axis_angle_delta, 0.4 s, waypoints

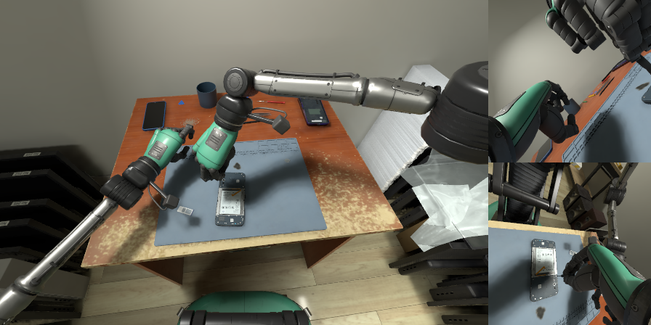R 429 59 841, 15 3 -99, -80 59 -10, 0, tips 12 38 124, 21 48 122, 4 55 123, -9 33 67, -19 34 62. L 550 158 824, 73 -26 -63, -52 38 -76, 10, tips 17 -29 107, 18 -65 108, 6 -43 74, -10 -40 66, -21 -40 60. Base. Head 0 44. Camera 148 0 1258, 60 0 -80, 0 -100 0

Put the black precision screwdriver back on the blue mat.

right position: -0.1 0.0 0.0; rotation: 0.00 0.01 -1.00 2.0; gripper: 0.0; thumb: -0.1 0.8 -0.3; index: 0.0 -0.1 0.0; middle: 0.1 -0.6 -0.3; ring: 0.0 0.0 0.0; little: 0.1 0.0 0.0
left position: 0.0 0.0 0.0; gripper: 1.0; thumb: 0.0 0.0 0.0; index: 0.0 0.1 0.0; middle: 0.0 0.0 0.0; ring: 0.0 0.0 -0.1; little: 0.0 0.0 0.0
base: 0.0 0.0 0.0
head: 0.1 0.0
